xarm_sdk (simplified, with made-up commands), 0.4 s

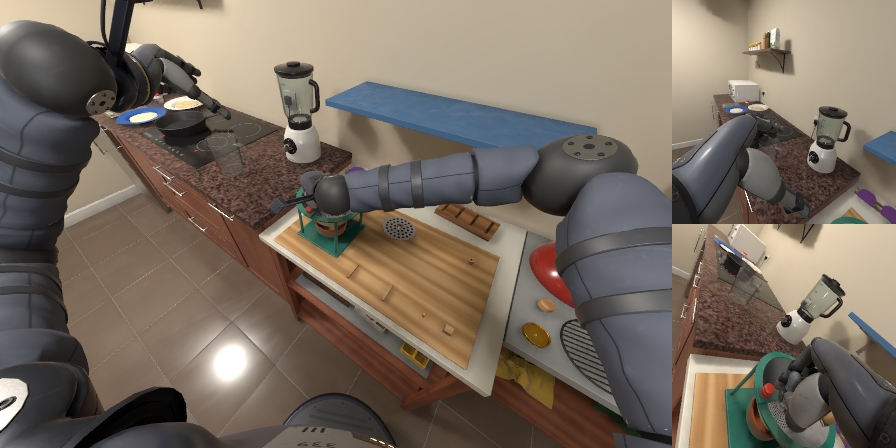R 572 159 1080, 29 16 -94, 82 46 34, 0, tips 21 44 80, 17 46 124, 6 44 74, -10 40 66, -22 39 60. L 536 319 1350, 72 -28 -63, -59 -73 -34, 96, tips 15 12 123, 21 -106 124, 4 -106 125, -13 -107 122, -28 -104 102. Base. Camera 129 14 1483, 68 11 -73, 17 -99 0
right.set_servo_cartesian([571.6, 159.1, 1079.8, 160.3, -0.1, 119.0])
right.set_gripper_position(0)
right.move_thumb(20.7, 44.0, 80.2)
right.move_index(17.4, 46.5, 124.1)
right.move_middle(5.7, 44.0, 74.2)
right.move_ring(-10.0, 40.3, 66.1)
right.move_little(-22.2, 38.9, 60.1)
left.set_servo_cartesian([536.5, 318.5, 1350.0, -151.4, -43.9, -59.7])
left.set_gripper_position(850)
left.move_thumb(15.0, 12.0, 123.1)
left.move_index(21.1, -105.6, 124.2)
left.move_middle(4.0, -106.2, 125.3)
left.move_ring(-12.6, -106.9, 121.5)
left.move_little(-28.2, -104.4, 102.2)
base.move(0.0, 0.0, 0.0)

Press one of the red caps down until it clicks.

right.set_servo_cartesian([573.3, 158.8, 1057.2, 160.3, -0.1, 118.5])
right.move_thumb(20.6, 44.0, 80.2)
right.move_index(16.8, 47.7, 125.0)
right.move_middle(5.7, 44.0, 74.1)
right.move_ring(-9.6, 40.4, 65.9)
right.move_little(-22.5, 38.0, 60.2)
left.set_servo_cartesian([536.5, 318.3, 1350.0, -151.4, -43.9, -59.7])
base.move(-0.1, 0.0, 0.0)
